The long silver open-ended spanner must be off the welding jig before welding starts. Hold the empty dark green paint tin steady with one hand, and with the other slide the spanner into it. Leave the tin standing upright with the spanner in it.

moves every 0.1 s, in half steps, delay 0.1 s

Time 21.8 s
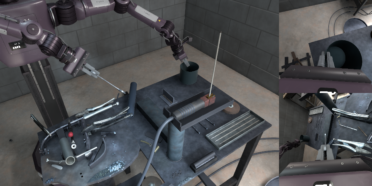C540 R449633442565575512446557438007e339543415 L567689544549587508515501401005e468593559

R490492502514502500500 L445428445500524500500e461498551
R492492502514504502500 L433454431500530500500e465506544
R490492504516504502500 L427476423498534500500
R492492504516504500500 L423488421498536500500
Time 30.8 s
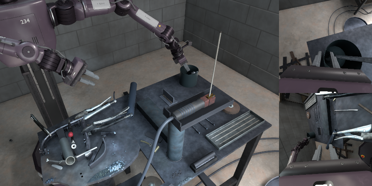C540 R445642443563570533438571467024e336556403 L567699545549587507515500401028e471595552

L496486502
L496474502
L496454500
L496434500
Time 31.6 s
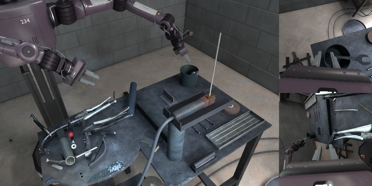C540 R445642444563570534438571467024e336556403 L567681545549587508515500401028e466592562

L498468500e496504502
L498486500e500506498
Le502502494
hold
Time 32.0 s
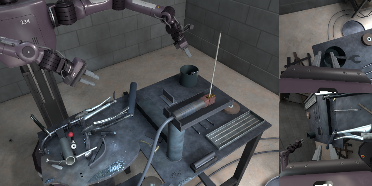C540 R445642443563570534438571467024e336557403 L567673545549587508515500401028e464592564

hold
hold
hold
hold
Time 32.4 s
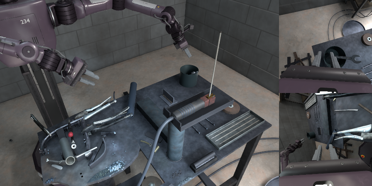C540 R445642443563570534438571467024e336556403 L567673545549587508515500401028e464592564

hold
hold
hold
hold
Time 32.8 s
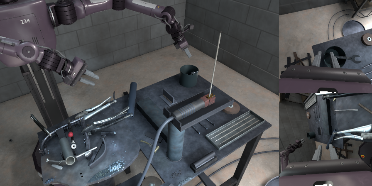C540 R445642443563570534438571467024e336556403 L567673545549587508515500401028e464592564

hold
hold
hold
hold
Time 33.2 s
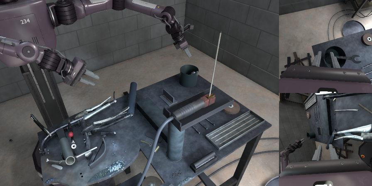C540 R445642443563570534438571467024e336556403 L567673545549587508515500401028e464592564

done
